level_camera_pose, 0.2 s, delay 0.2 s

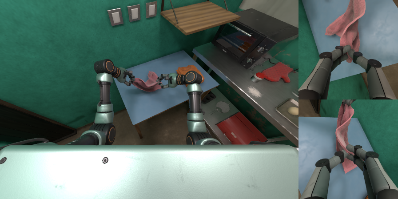R 69 547 455, -68 60 42, 3 -55 83, 0, tips 0 -7 146, 12 3 147, -12 2 147. L -118 544 467, 42 83 37, -2 42 -91, 0, tips 0 9 146, 12 -2 147, -12 -7 147. Base. Head 0 60. Camera 755, 0 87 50, 100 0 0
R517637364432560542503445583000t500500500i500500500m500500500 L470636367542583537498542409000t500500500i500500500m500500500 B500500500 E500500

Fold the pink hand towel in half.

R519628363435558548505440579000t500525485i500481489m500479489 L472627367544578544494551414000t500486493i500511494m500510495
